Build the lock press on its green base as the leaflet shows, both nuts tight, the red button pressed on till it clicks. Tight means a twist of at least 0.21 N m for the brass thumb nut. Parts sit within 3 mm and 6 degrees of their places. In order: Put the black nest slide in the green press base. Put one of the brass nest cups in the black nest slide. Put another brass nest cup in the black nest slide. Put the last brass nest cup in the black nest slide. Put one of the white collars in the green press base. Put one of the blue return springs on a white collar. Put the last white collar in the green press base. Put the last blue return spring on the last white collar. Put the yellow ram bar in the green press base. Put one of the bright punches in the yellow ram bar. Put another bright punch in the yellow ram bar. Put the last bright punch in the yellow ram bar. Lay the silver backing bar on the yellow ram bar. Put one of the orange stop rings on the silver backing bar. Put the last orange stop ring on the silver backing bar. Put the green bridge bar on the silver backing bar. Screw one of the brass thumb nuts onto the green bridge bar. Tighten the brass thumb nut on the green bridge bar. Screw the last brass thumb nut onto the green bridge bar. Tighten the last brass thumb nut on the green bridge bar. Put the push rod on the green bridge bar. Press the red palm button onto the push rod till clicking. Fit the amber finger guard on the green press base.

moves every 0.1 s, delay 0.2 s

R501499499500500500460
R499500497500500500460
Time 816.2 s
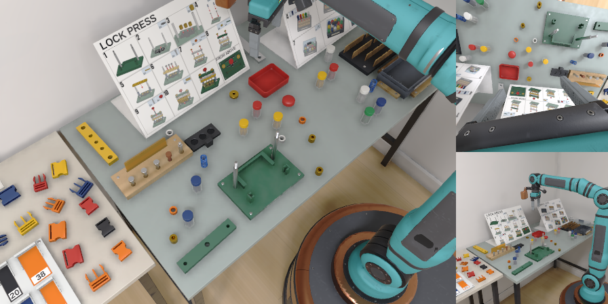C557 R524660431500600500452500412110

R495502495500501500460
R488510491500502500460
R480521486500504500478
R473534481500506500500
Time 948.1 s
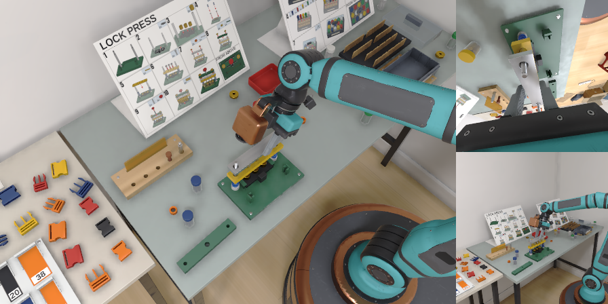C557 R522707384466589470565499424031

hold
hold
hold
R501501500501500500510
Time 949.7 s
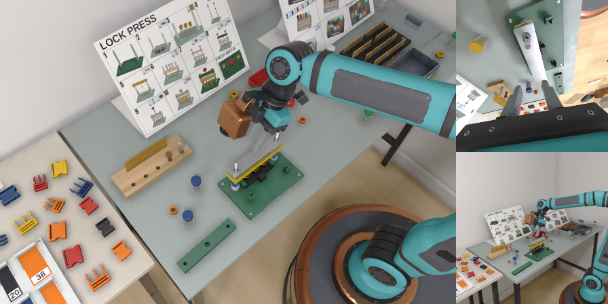C557 R513700385468592478556500417036

R433526485506522488500
R437528475505523488500
R443529465505523488500
R449529455504522488500
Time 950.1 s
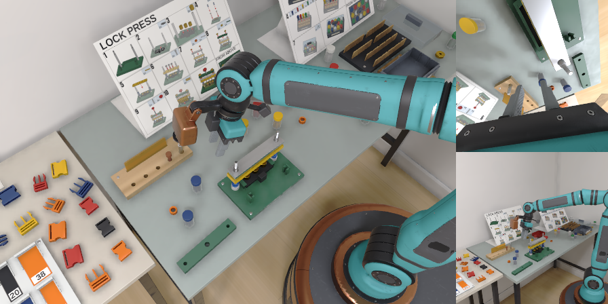C557 R491706383477597491535499406034

R456529448503521488500
R461531445501520488500
R466533446501518490500
R473533455500514492500
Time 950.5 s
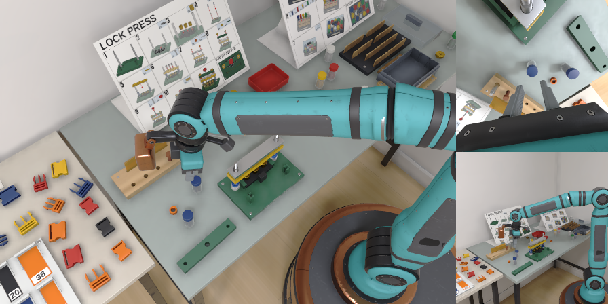C557 R475715369490599499512500401034

R482530468500510494500
R491522482
R497513492
R500505497499501500500
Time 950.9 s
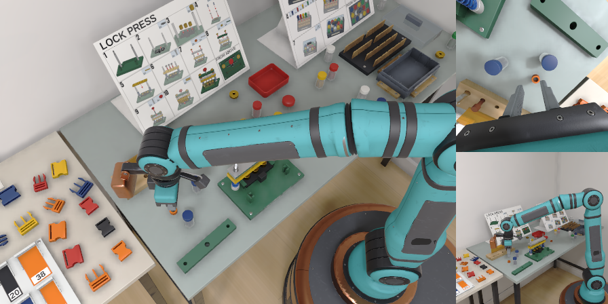C557 R466725356499600501496501400034

hold
hold
hold
hold
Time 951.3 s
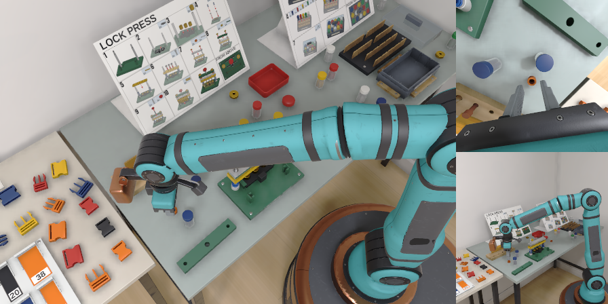C557 R466728355500600500495500400034

R501498501
hold
R501497502
hold
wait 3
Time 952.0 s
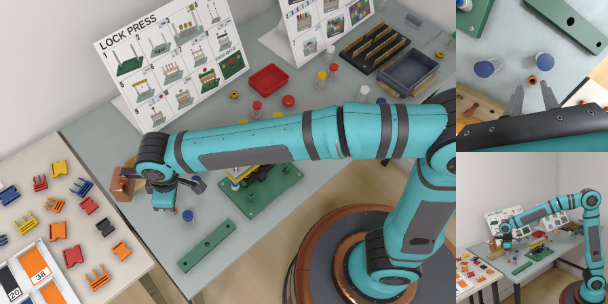C557 R466728355500600500495500400034

R501502500
R502507500
R502514499
R502519499
R501519499
R501515500
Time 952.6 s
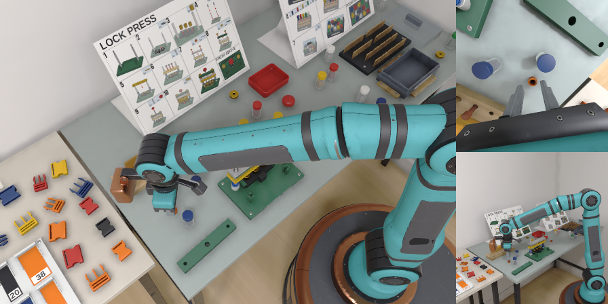C557 R466729355500600500495500400034

R501509500
R501504500
R501502500
hold
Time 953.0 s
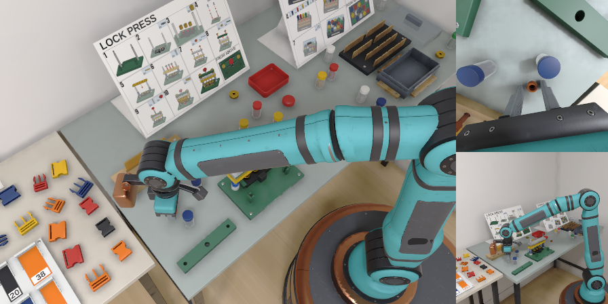C557 R466735355500600500495500400034

hold
R501499500500500500466
hold
hold
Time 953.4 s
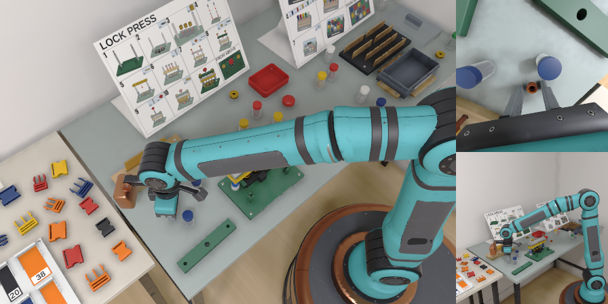C557 R466736355500600500495500400034

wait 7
R502491500
R503482500
R508464502500501500500
R515450506
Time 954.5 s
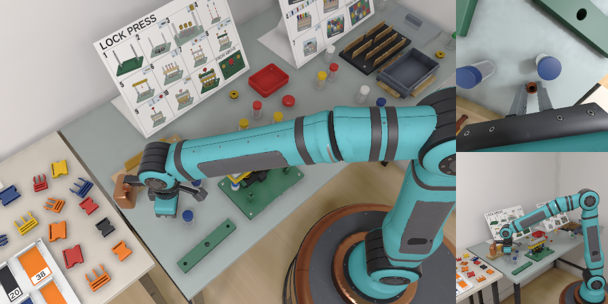C557 R466736355500600500495500400020

R526440511
R537439515500501500500
R547442518500502500500
R553447521
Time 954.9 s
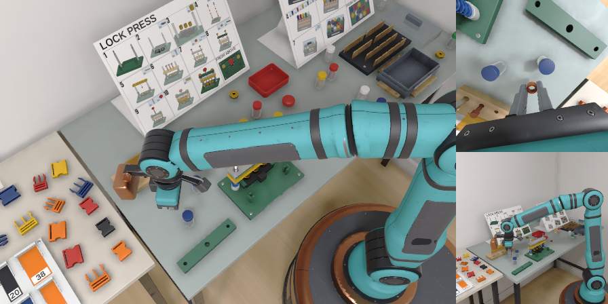C557 R469723356500600500494500400020

R558452523
R560456524501501499500
R561462525501501499500
R559469523501502499500
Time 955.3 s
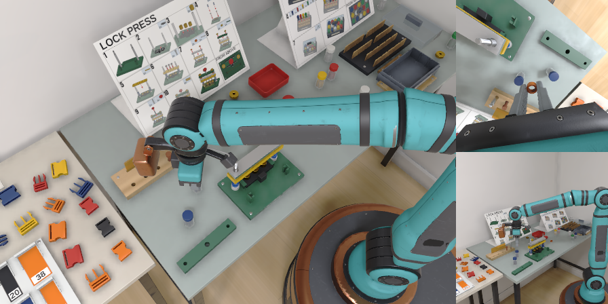C557 R484706362500600499492499400020

R547483519
R533496513
R518503507
hold
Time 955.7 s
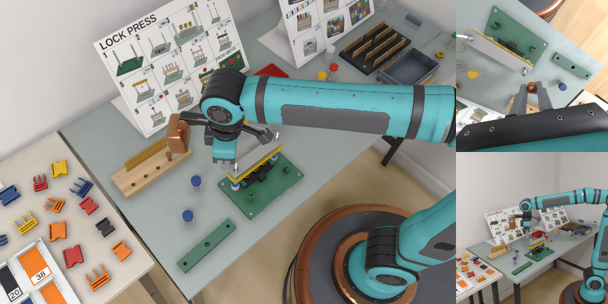C557 R502696369500600500491500400020

R503501501500500500500
hold
R501499500
hold
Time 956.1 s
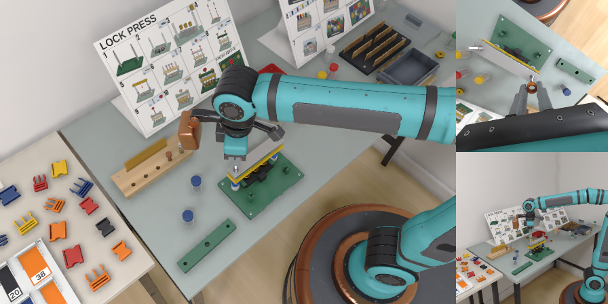C557 R507697371501600500491500400020

R501501500
R500504500
R500508500
R500511500
R501513500
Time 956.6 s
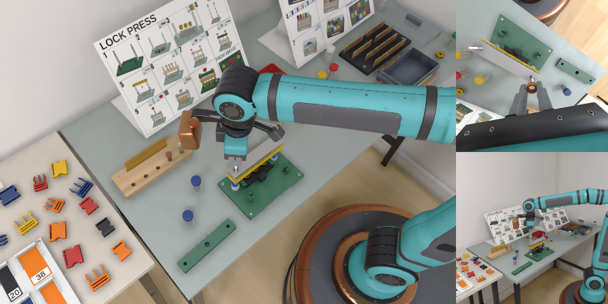C557 R507697371500600500491500400020

R501515500
R501516500
R501517499
R501517499
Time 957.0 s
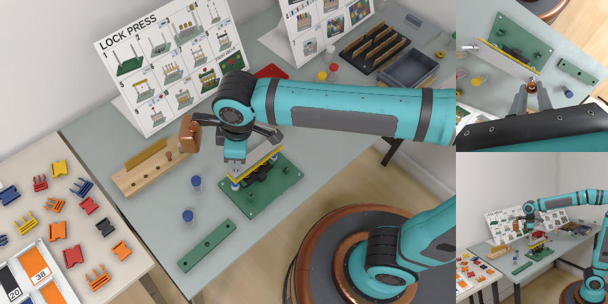C557 R506701371500600500491500400020

R501516499
R501513500
R501510500
R501506500
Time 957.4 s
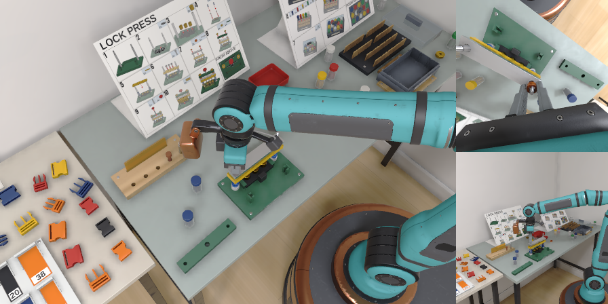C557 R506707371500600500491500400020

R501503500
hold
hold
hold
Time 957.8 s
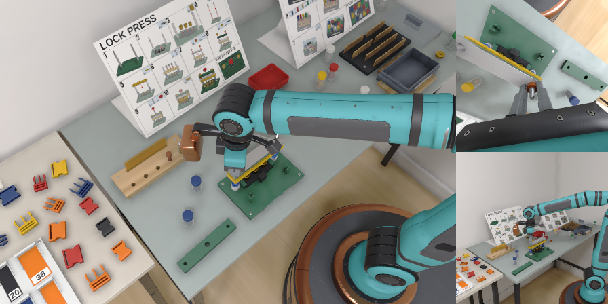C557 R506710371500600500491500400020

R501499500500500500510
hold
hold
hold
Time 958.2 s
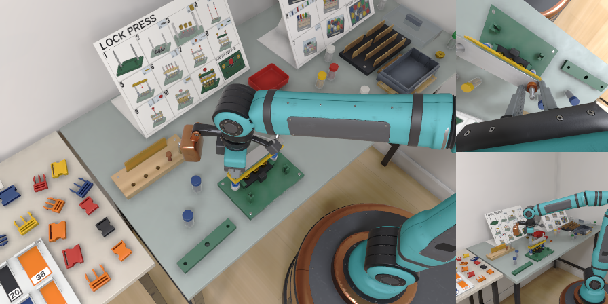C557 R506710371500600500491500400030

R501495499
R501488499
R501477500
R501465500
R507460507500501500500
R517461519500503500500
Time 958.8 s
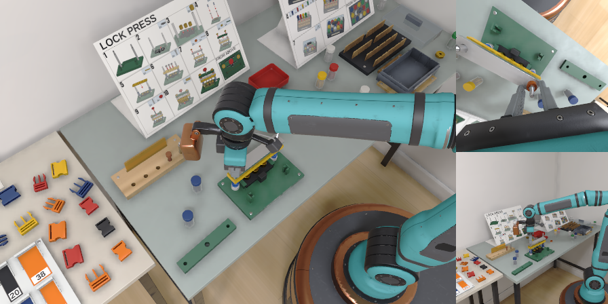C557 R506707371500600500491500400030

R530470533500505500500
R541482544500507500500
R547493551500508500504
R550502555500509500500
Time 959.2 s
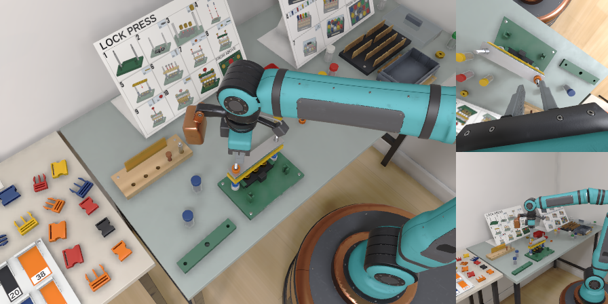C557 R510696375500600500488500401030

R551507556501510500500
R552510556501511500500
R552511556501511499500
R552513556501511499500
